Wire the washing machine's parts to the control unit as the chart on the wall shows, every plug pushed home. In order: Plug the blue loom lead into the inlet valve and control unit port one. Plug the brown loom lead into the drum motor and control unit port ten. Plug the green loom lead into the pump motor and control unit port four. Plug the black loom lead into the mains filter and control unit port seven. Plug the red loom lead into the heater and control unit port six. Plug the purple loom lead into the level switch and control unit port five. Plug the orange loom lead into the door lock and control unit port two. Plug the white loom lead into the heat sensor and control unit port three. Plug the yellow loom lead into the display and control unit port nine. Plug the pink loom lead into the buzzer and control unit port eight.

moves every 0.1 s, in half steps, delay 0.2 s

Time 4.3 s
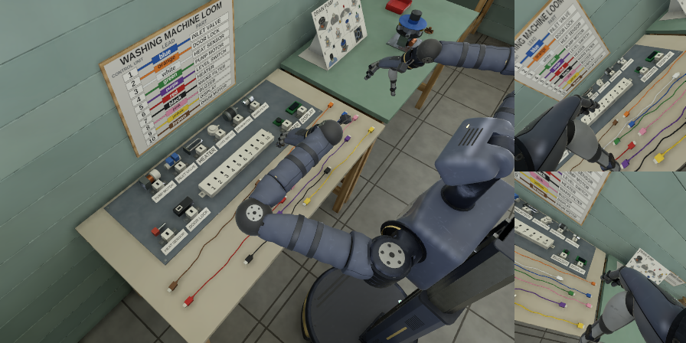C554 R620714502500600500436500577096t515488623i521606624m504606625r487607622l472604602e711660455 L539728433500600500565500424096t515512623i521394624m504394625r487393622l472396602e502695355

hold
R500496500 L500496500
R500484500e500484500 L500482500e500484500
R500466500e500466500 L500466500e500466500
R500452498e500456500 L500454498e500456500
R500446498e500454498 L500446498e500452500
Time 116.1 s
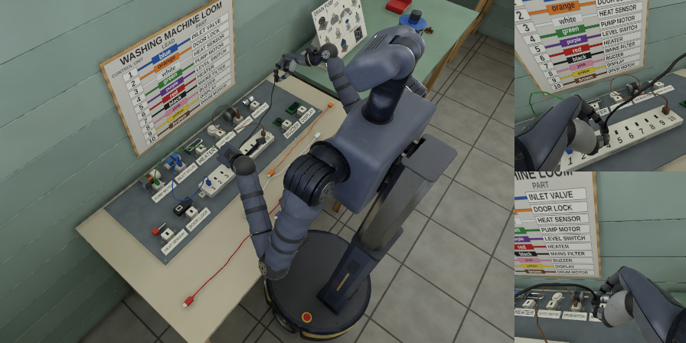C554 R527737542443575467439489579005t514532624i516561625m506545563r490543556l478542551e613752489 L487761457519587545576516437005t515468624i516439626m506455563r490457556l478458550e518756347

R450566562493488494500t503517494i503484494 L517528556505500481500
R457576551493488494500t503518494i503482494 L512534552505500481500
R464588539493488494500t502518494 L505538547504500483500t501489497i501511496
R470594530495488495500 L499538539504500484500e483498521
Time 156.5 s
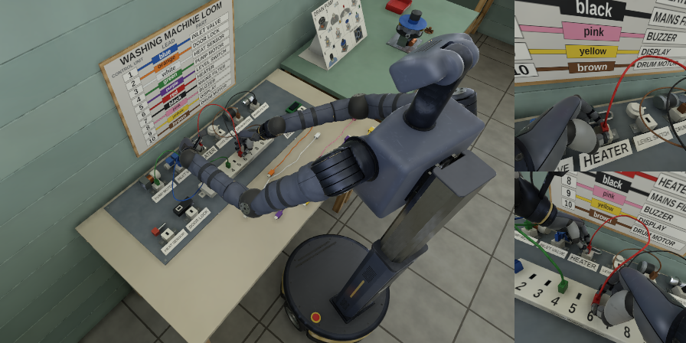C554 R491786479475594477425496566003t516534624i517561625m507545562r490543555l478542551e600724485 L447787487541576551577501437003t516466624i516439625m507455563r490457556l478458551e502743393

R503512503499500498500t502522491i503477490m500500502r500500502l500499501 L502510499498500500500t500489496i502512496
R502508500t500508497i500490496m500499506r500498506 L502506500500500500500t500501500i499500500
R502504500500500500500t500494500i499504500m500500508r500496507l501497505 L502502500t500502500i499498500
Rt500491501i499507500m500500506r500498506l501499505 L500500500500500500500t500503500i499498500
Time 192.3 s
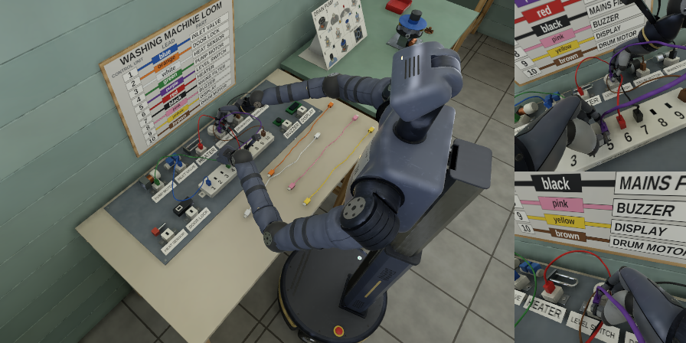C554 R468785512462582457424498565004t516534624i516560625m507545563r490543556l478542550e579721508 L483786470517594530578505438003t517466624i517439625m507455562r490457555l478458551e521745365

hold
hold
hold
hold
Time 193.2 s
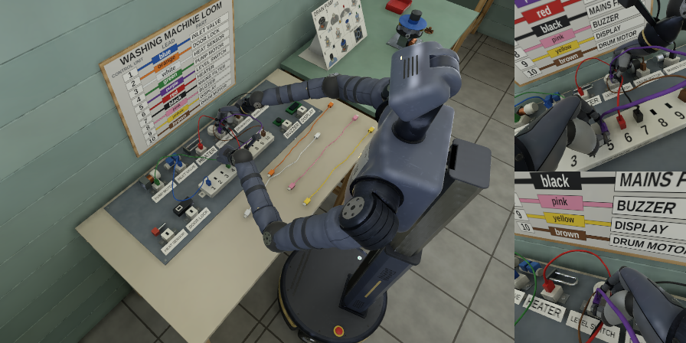C554 R468786512462582457424499565004t516533624i516560625m507545564r490542557l478541551e579721508 L483785470517594530578506438004t516466624i516439625m507455564r490458556l478459551e521745364

Rt499492500i499509500m500500502r500499505l500499504 Lt499509500i499493500m499500507r500501505
Rt499496500i499504500m500500502r500499503 Lt499504500i499497500m500499505r500500504
R500496500t500499500m500500502 L499504498t500501500m500499504r500500505l500500501
R504486507t500502500m500500504r500500501 L497498495t500499500r500500506
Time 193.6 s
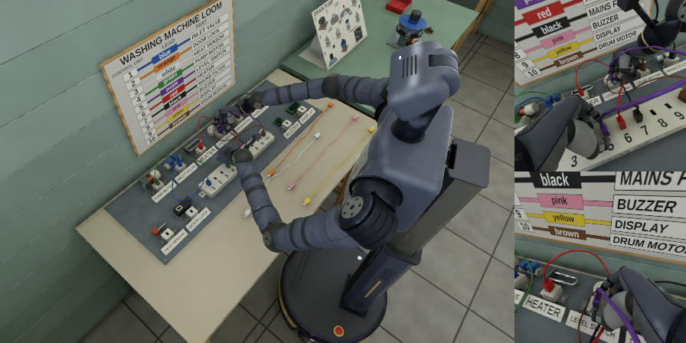C554 R468787512462582457424498565017t515525624i515569625m506544570r490540565l478539559e580721508 L483785470517594530578506438016t515475624i515431625m506457574r490460563l479461559e521745364

R513472515t501507499i501496499m500500502r500501500l501500499e518480521 L496488493i500501500
R524450526t501511498i501491498m500500498r500500497l501501497e531468534 L493472488
R533432535502500499500t501511498i501490498 L489454485
R536416539507498498500m500500497r500500497l501500497 L490442483m500500499
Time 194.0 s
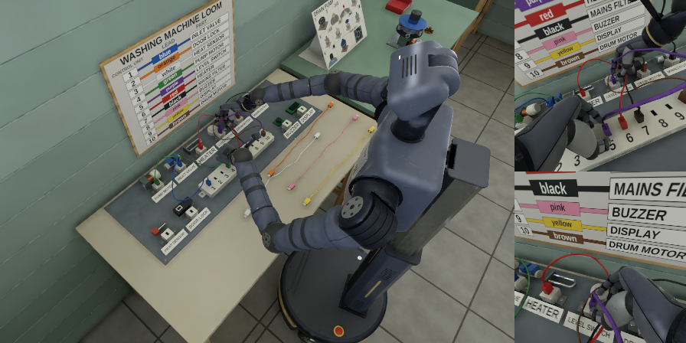C554 R469782514462582457424499565012t515529624i516567625m506544573r490540565l479539559e582719510 L483783469517594529578505438016t515475624i515431625m506456577r490460569l478461559e521745364

R534410537510496494500t500502500i500499500m500500497r500500497l500500498 L490442481m500500498r500500498e475486484
R528404529516494492500t499489502i499509502m500499503r500500502l500500502 L490442481498500500500
R522400522521492489500t499488502i499511503m500500505r500501504l500500502 L490444481r500500498
R522400510524492487500 L495444478496498501500r500500498
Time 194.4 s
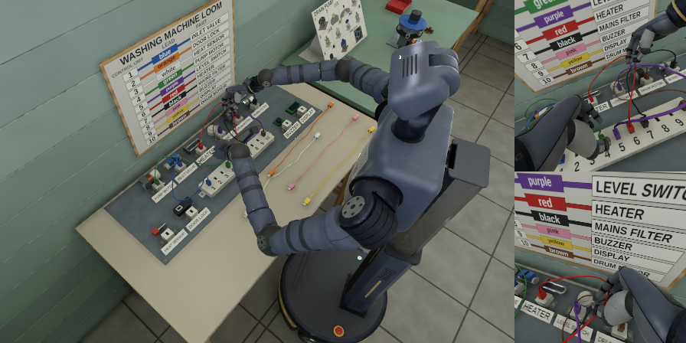C554 R477764523465586462423497564000t516536622i516560623m506543569r490540561l479540555e591710519 L480771465517594530578505438016t515475624i515432625m506456575r490460568l478461559e517743360

R529406499524492487500i500501500r500500502l500500502 L500450473493498502500
R548418489524492487500e532450520 L512460468493498504500
R566434483526492486500 L523470464493498504500
R584456477526492486500 L534484461491496502500
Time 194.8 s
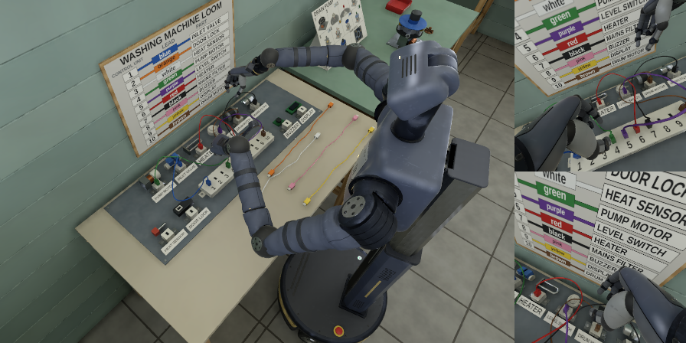C554 R483743525475594477419493558016t515525624i515569626m506543574r490541566l479539558e596700524 L480759460515595526579504439016t515475624i515432625m506456575r490460566l478461559e513740358

R593472471524492487500 L541494458491496502500
R598484470524492487500 L547500460491498502500
R600492469524492485500 L547500460491498502500
R600498469524492485500 L545500459493498504500
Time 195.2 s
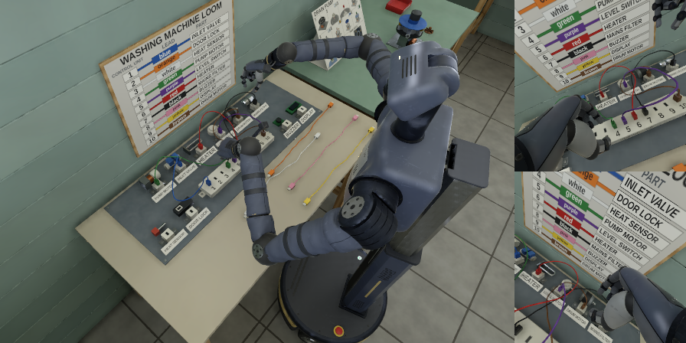C554 R502734520484599495415489552016t515525624i516569625m506543574r490540566l479539559e608692527 L487756451512597521581503441016t515475624i515432625m506456575r490460566l478461559e513742353

R600500469524490485500 L539500458493498504500
R598502470524490485500 L530502454491498502500e503502470
R591504473524492485500 L513500454491498502500
R573504480526492486500 L488500454491498502500
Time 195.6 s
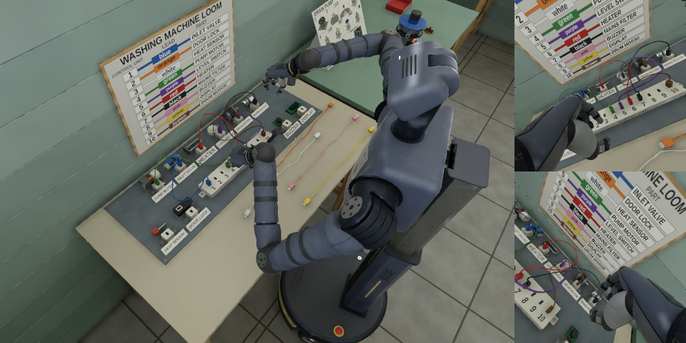C554 R525733515494599513411489545016t515525624i516569625m506543574r490540566l479539559e624687527 L496756441509598516582502442016t515475624i515432625m506456575r490460566l478461559e516745347

R549504491526492486500 L471500458491496502500
R527504500519494488500 L468500472493498502500
R512504503513496491500 L473500483496498501500
R503502503 L485500492
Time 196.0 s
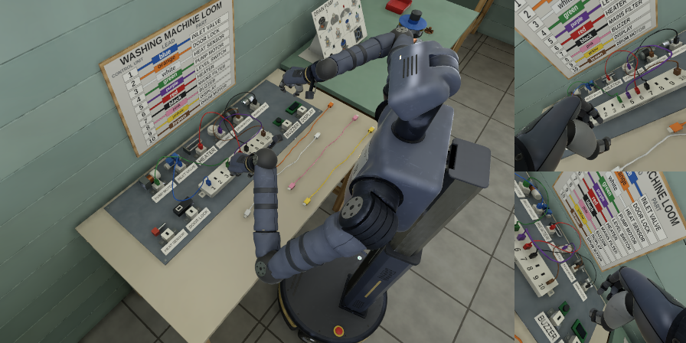C554 R539733512502595532408489537016t515525624i516569625m506543574r490540566l479539559e632684526 L494756432507599510583500444016t515475624i515432625m506456575r490460566l478461559e515743340

hold
hold
hold
hold
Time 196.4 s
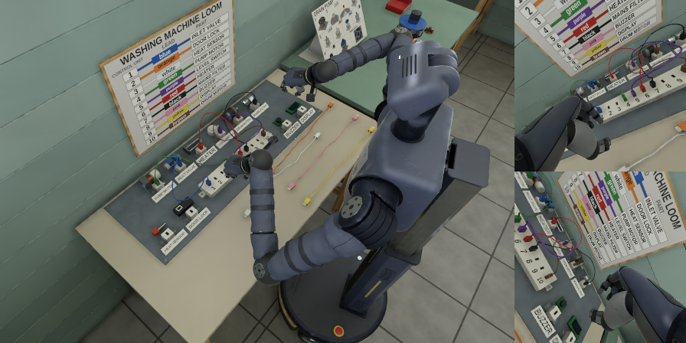C554 R540733513504593535407490536016t515525624i516569625m506543574r490540566l479539559e632685526 L491756430507599509583500445016t515475624i515432625m506456575r490460566l478461559e514742339

B500500499
B496500491
B489500477
B482501459
R510498500 L508496500 B476501443
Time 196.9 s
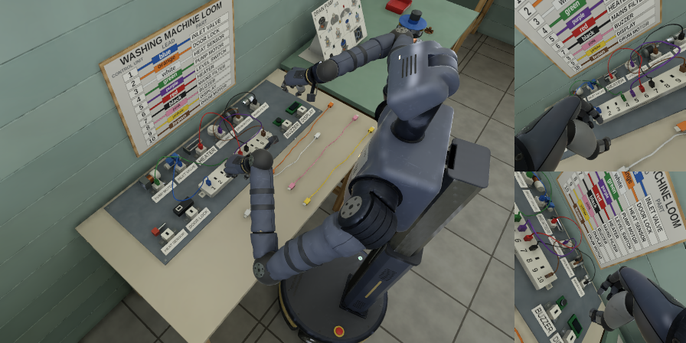C554 R542733513505593535408491537016t515525624i516569625m506543574r490540566l479539559e633685526 L492757431507599509583499444016t515475624i515432625m506456575r490460566l478461559e514742339

R510498500 L508498502500502502500 B470502433
B467503425
R502498499 B467503422
B468503427
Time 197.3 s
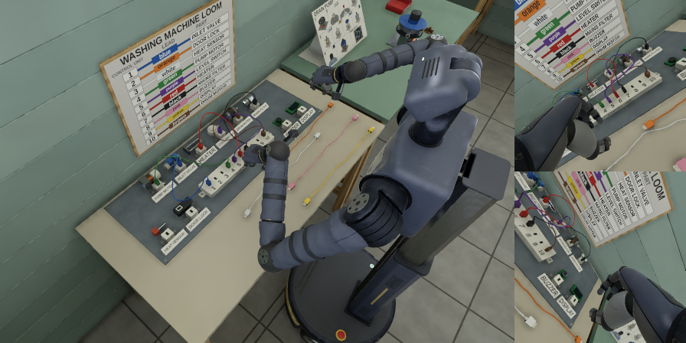C554 R573733516510593534415491551016t515525624i516569625m506543574r490540566l479539559e661685516 L511756443508599508572500431016t515475624i515432625m506456575r490460566l478461559e517742347

B471503435
B475502445
R496500499500500498500 B481502460
B489501476
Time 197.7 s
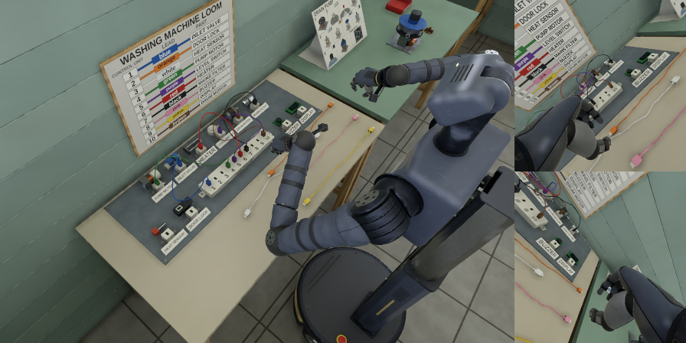C554 R612733514516594531427490567016t515525624i516569625m506543574r490540566l479539559e699684494 L536756455509599506557500417016t515475624i515432625m506456575r490460566l478461559e523742360

L494502501
R491502504 L492502500
hold
L500500500500498500500
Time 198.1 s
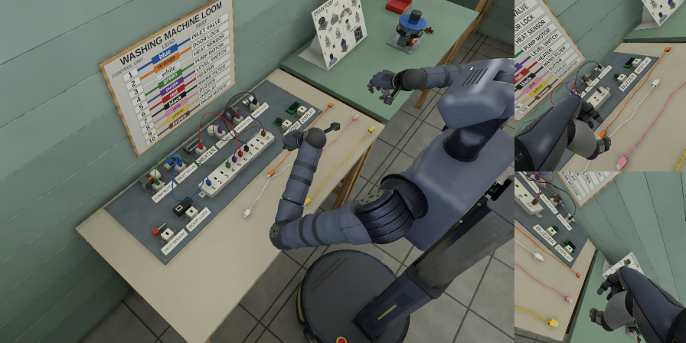C554 R624733511519593530431491572016t515525624i516569625m506543574r490540566l479539559e712684484 L544756457509599505551500414016t515475624i515432625m506456575r490460566l478461559e526742365

hold
L502498499500500500500
hold
hold
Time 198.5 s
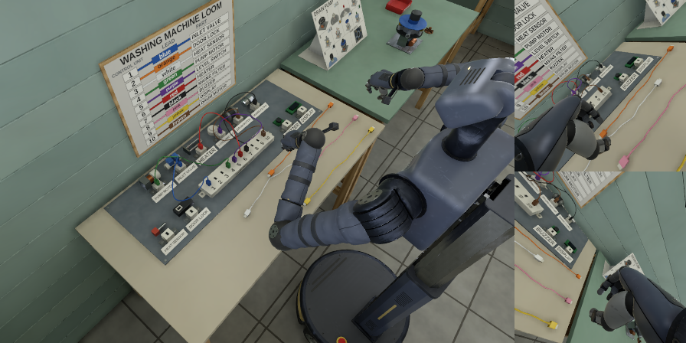C554 R623733511519593530431491572016t515525624i516569625m506543574r490540566l479539559e711685485 L543756457509599506552500415016t515475624i515432625m506456575r490460566l478461559e526742365

hold
hold
R495506511502500499500 L498500501497498503500 B500500500
R485516527503498497500 L491502504494496507500
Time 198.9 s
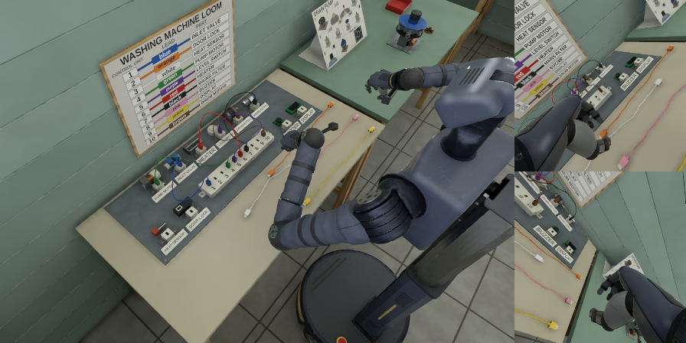C554 R622733512519593530431491572016t515525624i516569625m506543574r490540566l479539559e711685485 L543756457509599505552500415016t515475624i515432625m506456575r490460566l478461559e526742364

R472528547504498493500 L482506508489494512500
R464538563506498491500 L475508510486492517500
R460546573509496490500 L474512512483492519500
R459550575511494488500 L474514512481490520500
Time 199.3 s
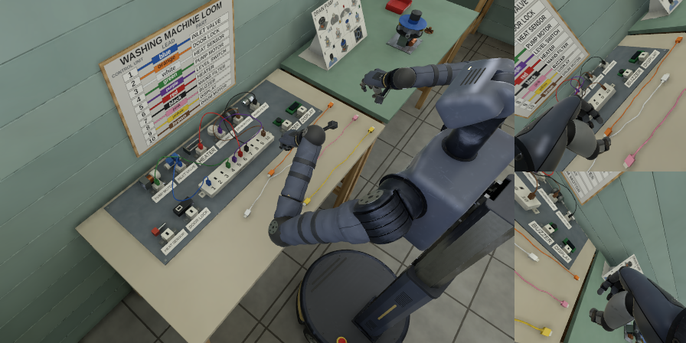C554 R618738519522592533430492571016t515525624i516569625m506543574r490540566l479539559e707687488 L540757458502600500555498417016t515475624i515432625m506456575r490460566l478461559e525741367

R460552573513494487500 L474516512478488523500
R460556573513496487500 L474520512477488525500
R463558569511496488500e440526518 L475526510478490523500
R464560563511494488500 L477530511478490523500
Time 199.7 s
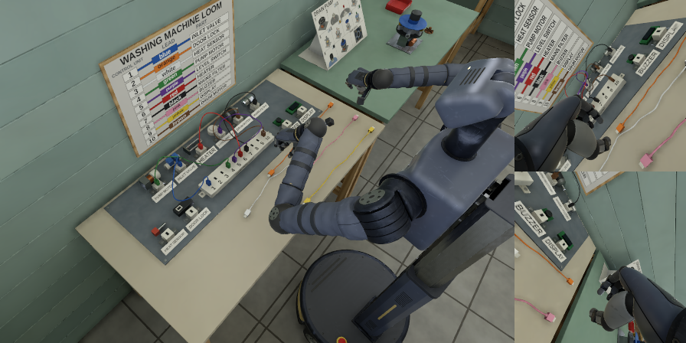C554 R610748536530586541427493568016t515525624i516569625m506543574r490540566l479539559e695695493 L533760460487598484562495422016t515475624i515432625m506456575r490460566l478461559e526738376

R467558558513494487500 L479534509477488525500
R471562551513494487500 L483536510477488525500
R475562545513494487500 L486540509479488526500
R478562540513494487500 L488544507479488526500
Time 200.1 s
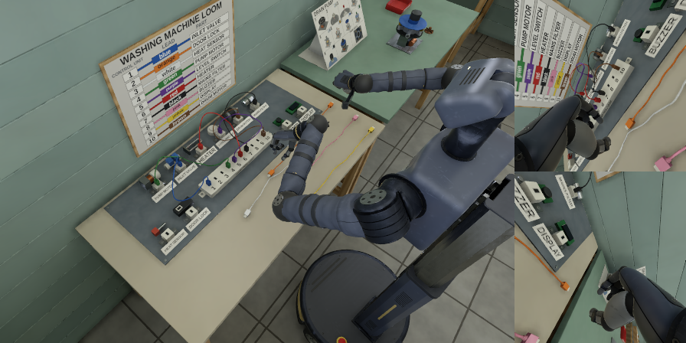C554 R602761550537579549424496565016t515525624i516569625m506543574r490540566l479539559e682701496 L528767461472590465570494429016t515475624i515432625m506456575r490460566l478461559e529735385

R480564532513494487500 L490548508477488525500
R483564527512496486500 L490552508477490525500e542488547
R489568520511496488500 L495558505480492522500e539484544
R492568515509496490500 L495560503486492517500e539484542
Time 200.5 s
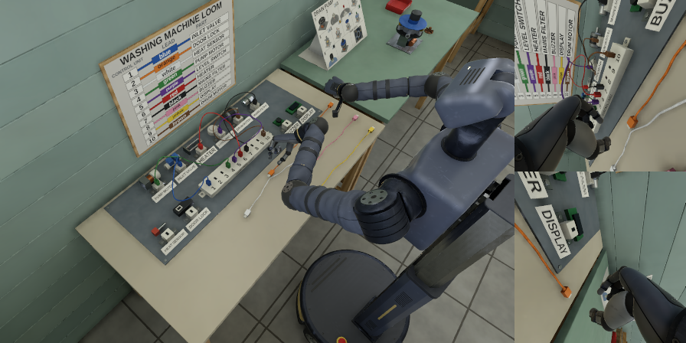C554 R598775558542570557421498561016t515525624i516569625m506543574r490540566l479539559e670709496 L525777462460575448577497436016t515475624i515432625m506456575r490460566l478461559e536734394

R494554509505496495500 L496550501491494512500e531486532
R497536505504498499500 L498534500e518490521
R500518500 L498516500500500502500e506494510
R500506498500500500500 L500506500
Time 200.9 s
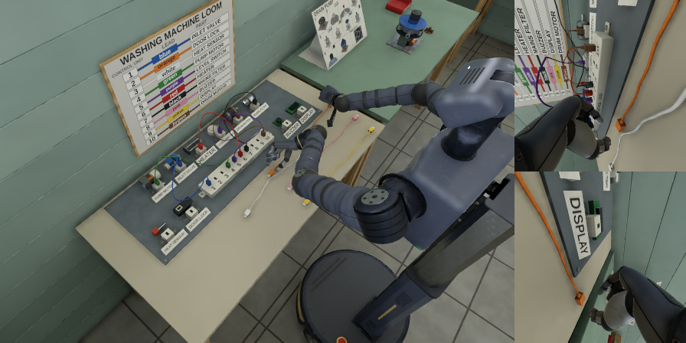C554 R596788562545565561420500559016t515525624i516569625m506543574r490540566l479539559e661716494 L523788463455564438580500441016t515475624i515432625m506456575r490460566l478461559e544730403

hold
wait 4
R500498498
R500496498
hold
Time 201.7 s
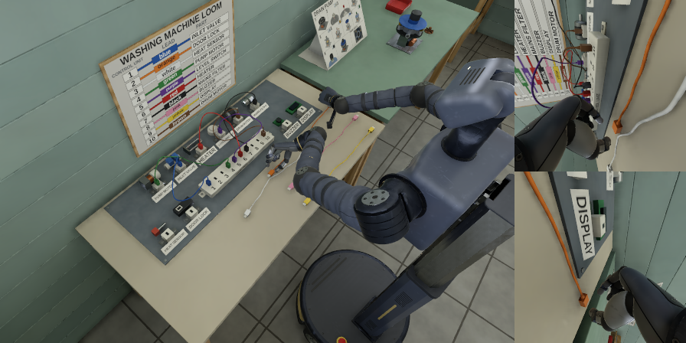C554 R596789562545564562420500559016t515525624i516569625m506543574r490540566l479539559e660717493 L523789463454564438580500440016t515475624i515432625m506456575r490460566l478461559e545730405

hold
hold
R504508501t500502500i500499500 L500506500t500498500i500502500m500500499
R505516503t500508499i500494499m500500499r500500499l500500499 L501514502t501490498i501510498m500501497r500500498l501500499
R503522503t500503500i500499500m499500500r499500500l500499500 L503522503t500498500i500503500m500500499r500500499l501500500
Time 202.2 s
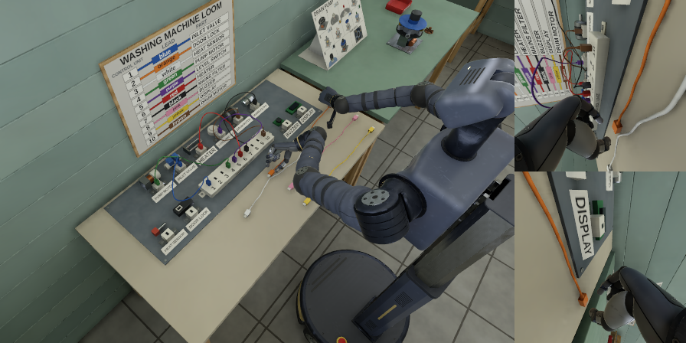C554 R596789561545564562420500559016t515525624i516569625m506543574r490540566l479539559e660717493 L523789463454564438580500440016t515475624i515432625m506456575r490460566l478461559e545730405

R502522500t500507498i500493498m500500498r500500498l500500499 L501524502t501490498i501510498m500500499r500500498l500499499
R502522500t500497501i500501501m500500501r500500501l500500501 L500524500t499504501i499497501m500500501r500500501l500500501
R502520500t500496501m500500501r500500501 L500520500t499503501i499496501m500500501
R500514500e490502498 L500516500t500506501i499493501
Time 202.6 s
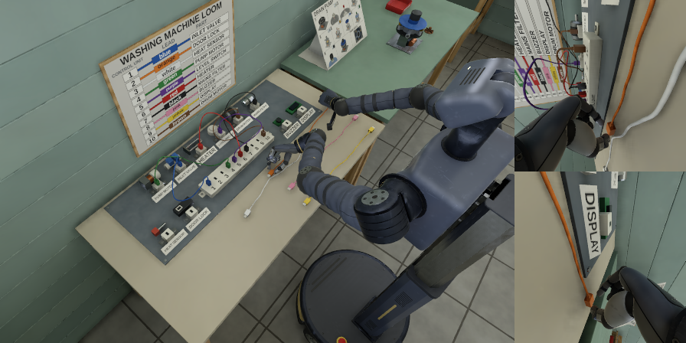C554 R597793562545564562420500559008t515531624i516565625m506543573r490540565l478539559e659719492 L524794463454564438580500440006t515469623i516439625m506456573r490460565l479461559e549730406

R500508500i499501500 L500510500i500497500
R500502500 Lt501501500i500499500
R500502498
Lt503501501
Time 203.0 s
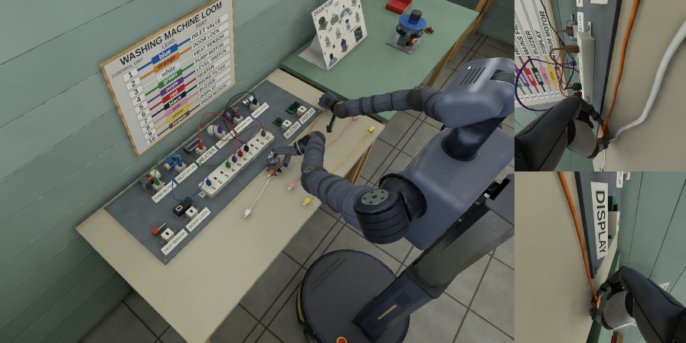C554 R597796562545564562420500559013t515527625i516566626m506543574r490540566l478539560e657720491 L523797464454564438580500440011t513472624i515434625m506456574r490460566l479461560e552730407

hold
Rt500505500i500495500 Lt503497501i500504500
Rt500506500 Lt502496500i500505500
Rt500506500i501494500 Lt502495500i500505500
Rt500505500i501494500 Lt502494500i501505500
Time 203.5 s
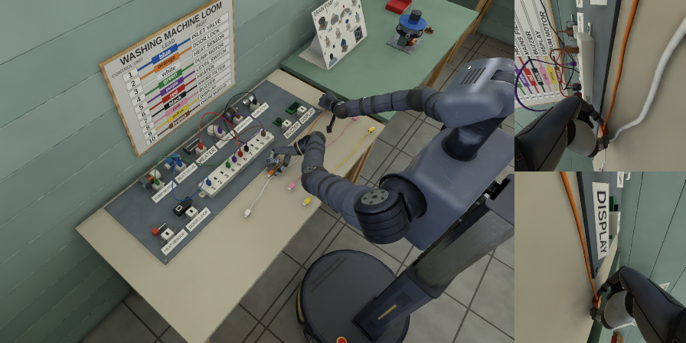C554 R597797562545564562420500559010t515529625i515564626m506543574r490540566l478539560e657720491 L524797464454564438580500440009t513471625i515436625m506456574r490460566l479461560e552730407

Rt501504499i501495499 Lt502496500i500501500
Rt501510496i501489496m500500497r500500497l501500498 Lt503491498i501508498m500500499r500500499l500500499
Rt502516494i503484494 Lt504483495i503516495m500500497r500500497l501500498
Rt502517494m500500497r500500497l501501497 Lt504478492i504521492l501500497
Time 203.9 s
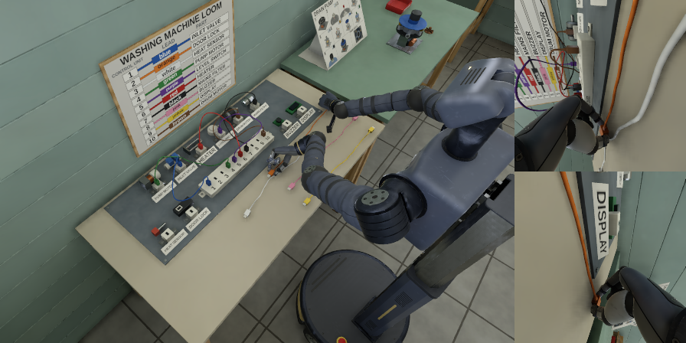C554 R597796562545564562420500559005t515532625i516561626m506543574r490540566l478539560e657720491 L524797464454564438580500440007t513469625i515439626m506456574r490460566l479461560e552730407

Rt502518494i503484494m500500497r500500497 Lt504479493m500500497r500500497
Rm500500497r500500497l501500498 Lm500500497r500500497l501500497
Ri502483494m500500497r500500497l500500498 Lm500500497r500500497
Rm500500497r500500497l500500498 Lm500500497r500500497l500500498
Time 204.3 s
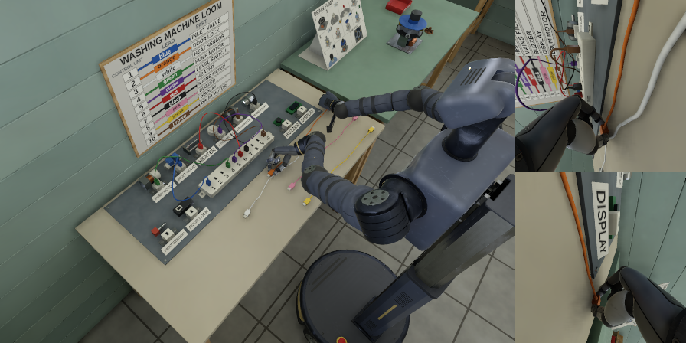C554 R598796562545564562420500559004t515533624i517560626m506544570r490540562l479540556e657720491 L524796463454564439580501440004t513467624i517440626m506456570r490460563l479461557e552730407

Rt502518494i502483493m500500497l500500498 Lm500500497r500500497l500500498
R498498500t502519494i502482493m500500497r500501497l500501498 L500504500
R498486500m500500497l500501498 L502494500500502498500m500500497r500499498l500499498
R496466499 L503478503503502497500
R495440495495502505500m500501498r500501499l500501498 L501454504508500494500
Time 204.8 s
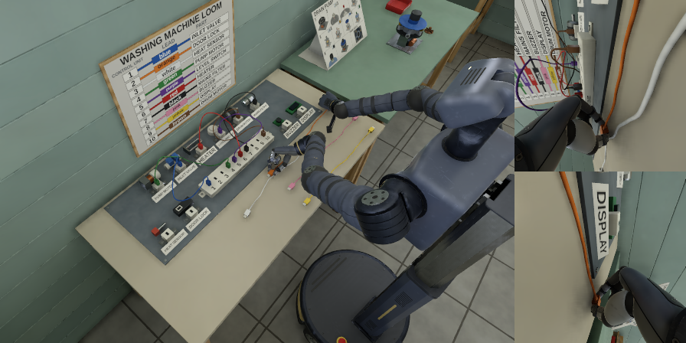C554 R597796562545564562420500559004t515533624i516560625m506544566r490540559l478540553e657720491 L523796463454564438580501440004t513467625i517441626m506456566r490460559l479461553e552730407

R494418490489502510500 L503436505511500488500t504485496i500514495m500499498r500499499l500499499e433474488
R490408489484504517500 L501428502519500482500t504487497i500513496e417462486
R489410487479506520500r499501499 L500428500522500477500t504485496i501515495r499499499l500499499e416466472
R482418481476506521500e527454515 L493430494525502475500t503483495i502517494r499499499l500499499e424476459
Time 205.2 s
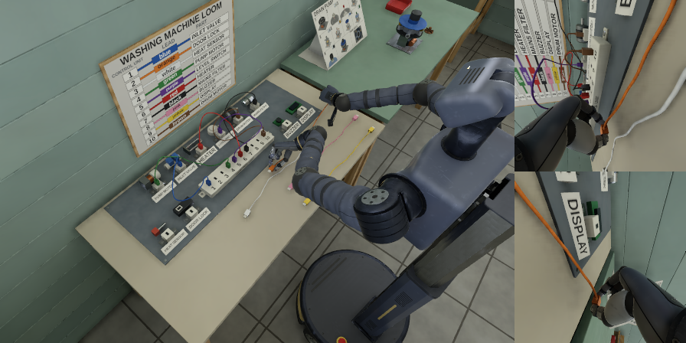C554 R596785561543568559420499560005t515533624i516560625m506545563r490542557l478542551e663714494 L524788465457569443580500439004t513467625i517440626m506456564r490459557l479460552e542728404

R474428471476506523500e518462511 L489430487526502476500t503481494i503519493e428484448
R465442459476506523500e509476506 L480434479527500474500t503479493i503520492r500498499e432488440
R455456448476506523500e499488504 L474442473527500474500
R450468445476508523500e491496502 L465452467527502474500
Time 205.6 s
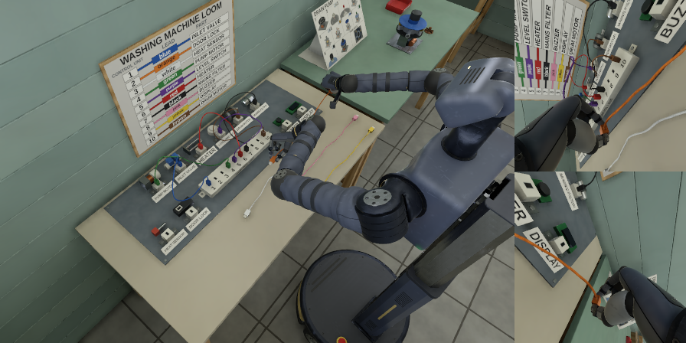C554 R592767556533583545423497564005t515533624i516560625m506545563r490542556l478542551e670705498 L524773464469586458578498438005t513468625i516440626m506455562r490458556l478458551e525723395

R446478442476508523500e487502501 L458464459527502474500
R445488437476506523500e486508499 L452476453527500474500
R446492435476506523500e484510498 L450484451527500474500e467508391
R446496435475506525500e484514496 L451490449527502474500e476510387
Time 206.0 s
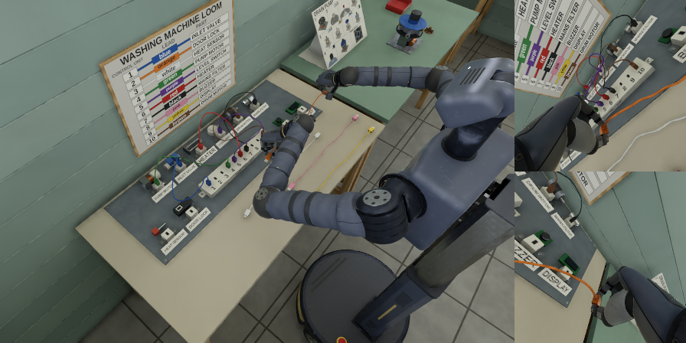C554 R581760543519594527427495568005t515533624i516560625m506545563r489542556l478542550e668704498 L517763458487597478577495436004t513468625i516441626m506455562r490457556l478458550e512722378

R445500437475506525500e483518496 L449496449526502476500t503485495i503515495e479500384
R447500438476506523500e481522493 L449500449528502476500t502490497i501510497
R447500438478506523500e481520493 L449502449529502474500i501510497
R449502438478506523500 L451502449526502476500t502489497i501511496
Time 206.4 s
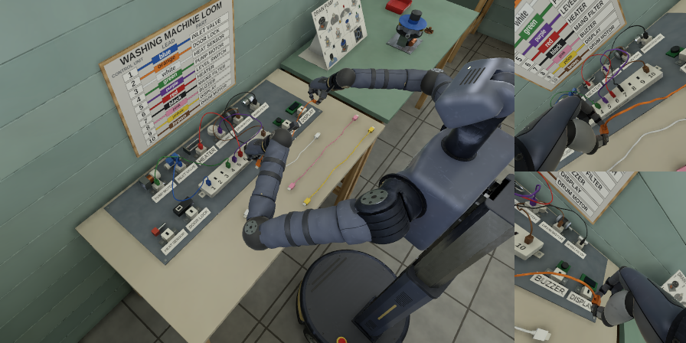C554 R568759528502600509431495572005t515533624i516560625m506545563r489542556l478542550e664707497 L507760448506600498575494434005t513468625i516441626m506455562r490457556l478458550e506723354

R452500443478506522500 L454500454524502477500t502486496i502513495
R465500459484504515500 L467502467519500482500t502488497i502511497
R477502474489502510500 L478502478513500489500t502489497i502510497
R488500489 L490500489
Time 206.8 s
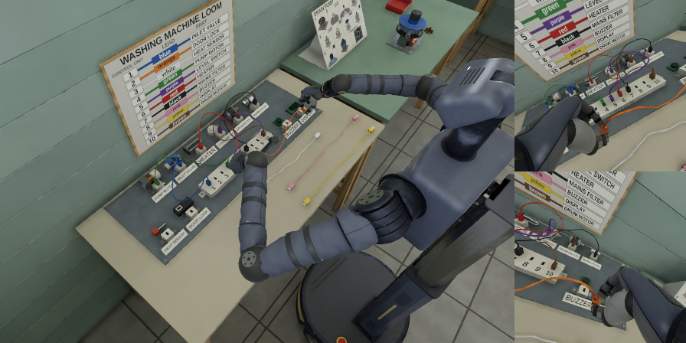C554 R556759514485599492435496576005t515533624i516560625m506545563r489542556l478542550e660712496 L497761438524595517573494432005t512468625i516440626m507455562r490457556l478458550e504718331

hold
R502500500 L500500500
hold
hold
